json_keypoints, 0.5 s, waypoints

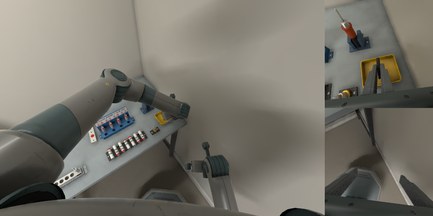R 328 -174 37, 21 1 -98, 5 -100 0, 128. L 647 31 55, 47 33 -82, 57 -82 -1, 10. Base. Camera 128 5 825, 59 5 -81, 9 -100 0
{"right": {"points": [303.3, -175.5, 154.8, 324.2, -100.0, 37.6, 332.1, -247.8, 37.2]}, "left": {"points": [591.5, -9.2, 153.0, 655.9, 18.5, 54.5, 638.8, 42.8, 54.6]}, "base": [0.0, 0.0, 0.000]}

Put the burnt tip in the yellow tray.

{"right": {"points": [303.1, -175.6, 154.8, 324.1, -100.1, 37.6, 332.0, -247.9, 37.3]}, "left": {"points": [590.0, -12.3, 120.1, 651.6, 19.4, 21.6, 640.1, 35.8, 21.7]}, "base": [0.1, 0.3, 0.000]}
